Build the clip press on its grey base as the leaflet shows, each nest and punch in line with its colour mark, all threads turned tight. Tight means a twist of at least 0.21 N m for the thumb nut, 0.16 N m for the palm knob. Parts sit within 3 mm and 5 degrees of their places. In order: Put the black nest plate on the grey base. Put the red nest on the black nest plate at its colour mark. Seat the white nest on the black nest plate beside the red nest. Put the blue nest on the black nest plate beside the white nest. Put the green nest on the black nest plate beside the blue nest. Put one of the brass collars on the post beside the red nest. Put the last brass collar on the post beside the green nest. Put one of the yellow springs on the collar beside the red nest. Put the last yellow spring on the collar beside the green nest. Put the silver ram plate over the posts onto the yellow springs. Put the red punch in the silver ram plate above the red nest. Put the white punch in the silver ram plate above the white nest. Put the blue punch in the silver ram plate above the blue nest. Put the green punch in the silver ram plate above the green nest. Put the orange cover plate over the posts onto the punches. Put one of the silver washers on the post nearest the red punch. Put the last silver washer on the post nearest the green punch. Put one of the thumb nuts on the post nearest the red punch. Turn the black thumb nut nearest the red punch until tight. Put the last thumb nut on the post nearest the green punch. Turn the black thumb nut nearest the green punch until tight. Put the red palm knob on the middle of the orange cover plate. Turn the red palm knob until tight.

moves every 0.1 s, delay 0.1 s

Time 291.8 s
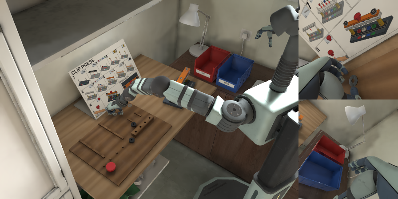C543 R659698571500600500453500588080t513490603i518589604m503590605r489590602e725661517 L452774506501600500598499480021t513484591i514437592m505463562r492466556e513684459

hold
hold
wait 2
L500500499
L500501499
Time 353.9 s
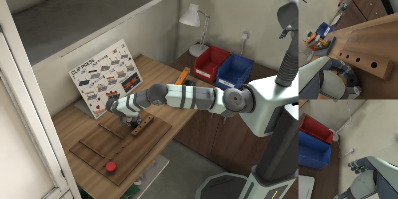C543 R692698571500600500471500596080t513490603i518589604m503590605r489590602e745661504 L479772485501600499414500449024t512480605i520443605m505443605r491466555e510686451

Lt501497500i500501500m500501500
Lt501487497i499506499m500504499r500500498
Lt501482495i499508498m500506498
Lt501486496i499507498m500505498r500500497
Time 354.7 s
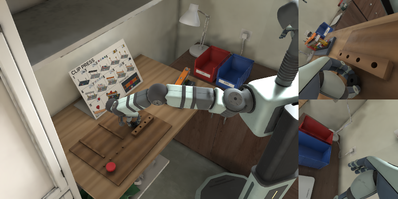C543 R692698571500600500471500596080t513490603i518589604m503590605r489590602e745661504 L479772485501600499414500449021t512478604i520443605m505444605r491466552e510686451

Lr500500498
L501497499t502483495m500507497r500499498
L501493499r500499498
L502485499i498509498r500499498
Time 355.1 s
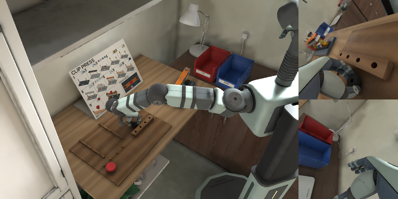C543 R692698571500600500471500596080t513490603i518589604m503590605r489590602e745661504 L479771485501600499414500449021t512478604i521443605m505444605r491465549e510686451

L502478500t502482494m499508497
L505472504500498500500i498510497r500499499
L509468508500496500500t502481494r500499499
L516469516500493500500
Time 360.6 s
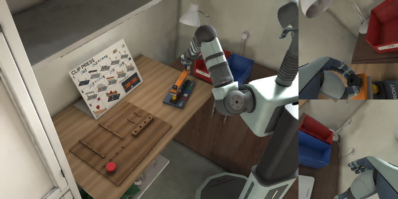C543 R692698571500600500471500596080t513490603i518589604m503590605r489590602e745661504 L557743574502600504521504402021t512478604i520444605m506444605r491464547e559646496

Lt500496499i500502499m500502499
Lt500501500i500499500m500499500
hold
Li500499500m500499500
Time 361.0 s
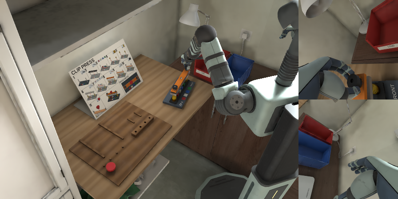C543 R692698571500600500471500596080t513490603i518589604m503590605r489590602e745661504 L557743574502600504521504402024t511480604i520442605m506443605r491464547e559646496

Lt500501500i500499500
Lt500503500i500497500m500497500
Lt501508500i499493500m500492500r500501503
Lr500502505
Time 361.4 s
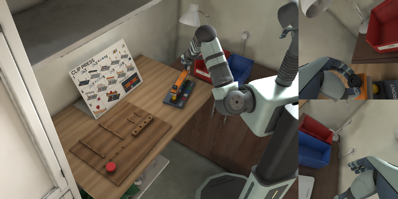C543 R692698571500600500471500596080t513490603i518589604m503590605r489590602e745661504 L557743574502600504521504402031t512482604i520439605m506439605r491464547e559646496

Lt501505500r500502506
Lr500501505
Lr500500504
hold
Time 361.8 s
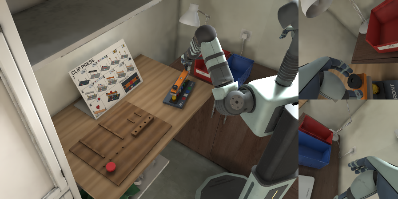C543 R692698571500600500471500596080t513490603i518589604m503590605r489590602e745661504 L557743574502600504521504402040t512487604i520435605m506434605r491466554e559646496

hold
L501500495498500500500
L504501491496500501500
L511501492
L517500494
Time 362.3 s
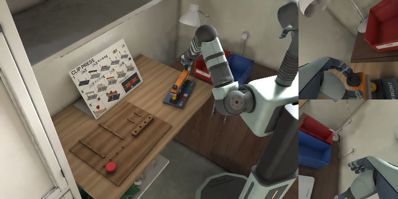C543 R692698571500600500471500596080t513490603i518589604m503590605r489590602e745661504 L558743572501600501521501402041t512487604i520434605m506433605r491466555e561645496

L518500492m500503500
L514500487
L506500483m500507500
L497500482m499508499
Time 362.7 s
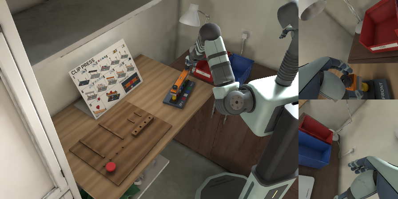C543 R692698571500600500471500596080t513490603i518589604m503590605r489590602e745661504 L564743570501600501521501402043t513488604i520434605m506429606r491466555e564644496

L486500484m499508499
L479500487
L475501492m498502500
L475502498m498498501
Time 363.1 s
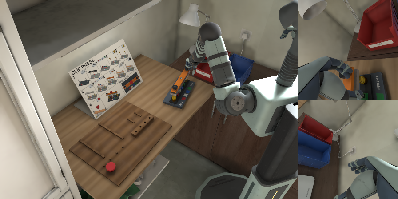C543 R693698571500600500471500596080t513490603i518589604m503590605r489590602e745661504 L562743564501600501520501402038t513488604i520434605m506440604r491466555e561642493

L478502505499499500500i500498500m499496501
L484502511m500496500
L493502514i500492501
L502501516i501490501m501498500
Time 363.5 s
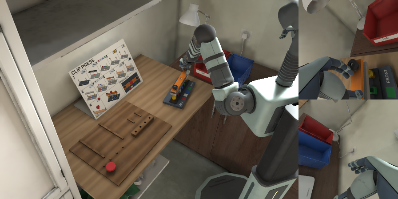C543 R692698571500600500471500596080t513490603i518589604m503590605r489590602e745661505 L553743566501600500521500402036t513487604i519441604m505436605r491466555e557644493

L512500515i502489501
L519500511i502491500
L524499505i502496500
L522499499i501502500
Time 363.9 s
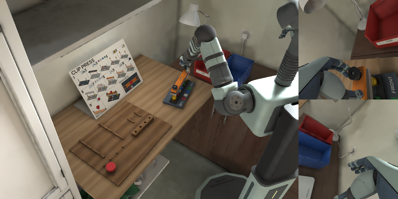C543 R692698571500600500471500596080t513490603i518589604m503590605r489590602e745661504 L558744572501600500522500402043t513487604i520429605m505434605r491466555e561645496

L519499492i500505500
L513500487
L505500484m500507499
L497500482
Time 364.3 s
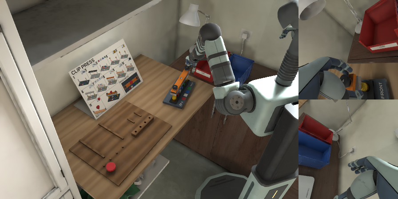C543 R692698571500600500471500596080t513490603i518589604m503590605r489590602e745661504 L564743570501600500521500402044t513488604i520433605m506429606r491466555e564644496

L487500483m499508499
L479500486
L474501492
L474502499
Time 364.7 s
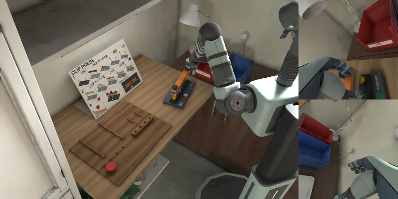C543 R693698571500600500471500596080t513490603i518589604m503590605r489590602e745661504 L562743564501600501521500402038t513488604i520434605m506439604r491466555e561642493

L478502506i499499500m499496501
L484502510i499495501m500496501
L493502514i500492501
L502501516i500490501
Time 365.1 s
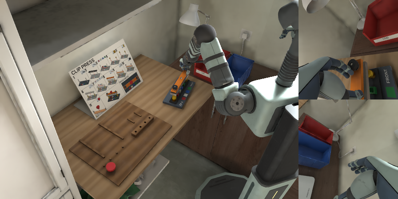C543 R692698571500600500471500596080t513490603i518589604m503590605r489590602e745661505 L554743565501600500521500402036t513487604i519441604m505436605r491466555e557643492

L512500515i501489501m500499500
L519500511
L524499505i502496500
L522499499i502501500
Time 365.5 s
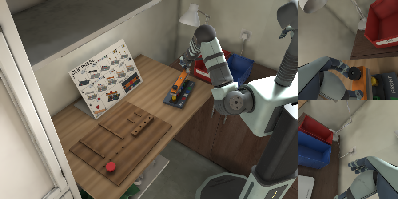C543 R692698571500600500471500596080t513490603i518589604m503590605r489590602e745661504 L558744572501600500522500402043t513487604i519429606m505434606r491466555e562645497

L519499493i501504499
L513500487i500505500m501505499
L504500483m501507499
L497500482m500508498
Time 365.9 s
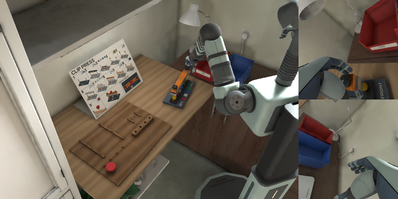C543 R692698571500600500471500596080t513490603i518589604m503590605r489590602e745661504 L564744570501600500521500402044t513488604i520433605m506429606r491466555e564644496

L487500484m499508498
L480500487m498506499
L474501491m498503500
L473502498
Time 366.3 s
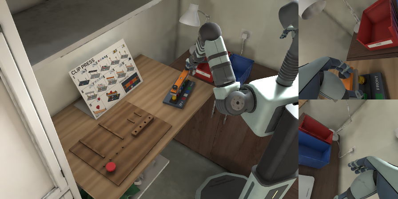C543 R693698571499600500471500596080t513490603i518589604m503590605r489590602e745661504 L562743564501600501520500402038t513488604i520434606m507440603r491466555e561642493

L477502505m499497501
L484502511i500495500m500496501
L494502514i500492500
L502501516i500490501m500497501
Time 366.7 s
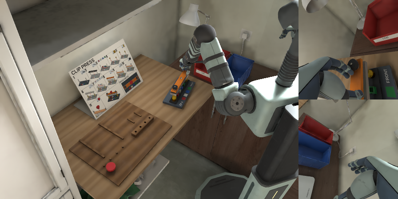C543 R692698571500600500471500596080t513490603i518589604m503590605r489590602e745661505 L553744566501600500521500402036t513487604i519442604m505436605r491466555e557644493

L512500515i501489501
L517500512i502491501m500499500
L515499506i502496500
Li501501500
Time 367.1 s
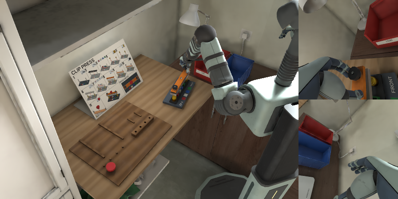C543 R692698571500600500471500596080t513490603i518589604m503590605r489590602e745661504 L558744572501600500521500402043t513487604i520429606m505434605r491466555e561646497

Li500504500
Li500505500
L501500498m500503500
L509499497m500503499
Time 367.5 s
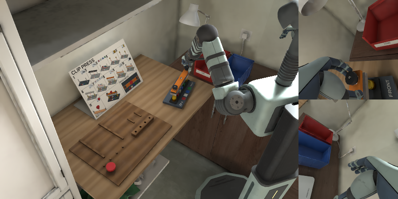C543 R692698571500600500471500596080t513490603i518589604m503590605r489590602e745661504 L558744572501600500521500402043t513488604i520432606m505432606r491466555e561646497

L517499495
L519499490i500503500m501504499
L514499485i500501500m501508499
L504499481m501510499
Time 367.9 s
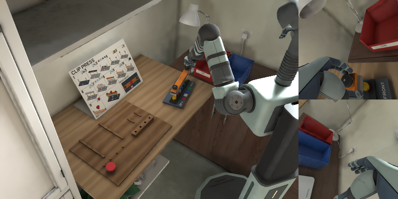C543 R692698571500600500471500596080t513490603i518589604m503590605r489590602e745661504 L564744570501600500521500402043t513488604i520435606m506428606r491466555e564644496

L493500481m500510499
L483500484m499507499
L476501489
L474502496m499500500
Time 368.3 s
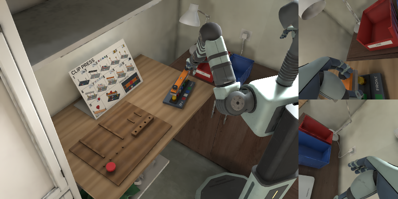C543 R693698570500600500471500596080t513490603i518589604m503590605r489590602e745661504 L563743564501600501521500402038t513488604i520435606m507439604r491466555e562642494

L476502501m499497501
L481501499i500496500m499496501
L490500495i500494500m499495500
L509500491i500495500m500496500
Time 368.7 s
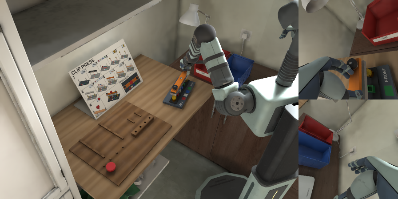C543 R692698571500600500471500596080t513490603i518589604m503590605r489590602e745661504 L554744563501600500521500402038t513487604i520436605m505437605r491466555e557643491

L526499492i500499500
L533498503
L531498516i500501500
L517500525m500499501
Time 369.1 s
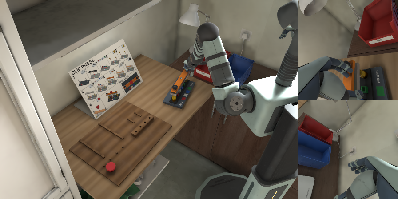C543 R692698571500600500471500596080t513490603i518589604m503590605r489590602e745661504 L562744562501600501522500402040t513487604i520434605m505435605r491466555e562641493

L498501529t500498500i500502500m500501500
L479501522t500496500
L469499511501496500500t501488499i499505500m500505499r500500498
L477498503501479499500t500498500i500501500m500501500r500501500
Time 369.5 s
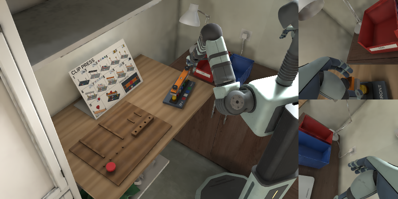C543 R692698571500600500471500596080t513490603i518589604m503590605r489590602e745661504 L561744574501600500522500402037t513485604i520436605m505435605r491466555e563646498

L490499500500461499500t500502500r500500501
L500499499500451500500t499506501m500498501
L502499499500449501500i500499500
L501500499500447501500t500501500
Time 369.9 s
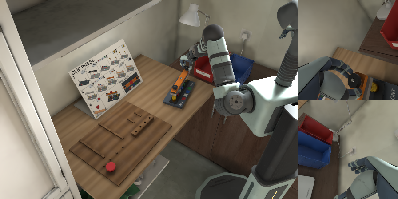C543 R692698570500600500471500596080t513490603i518589604m503590605r489590602e745661504 L557744574502600500563499422035t513484604i520436605m505436605r491466556e571648502

L499500498499448500500
L498500497500451500500
L498500497500455500500
L501500497500467500500
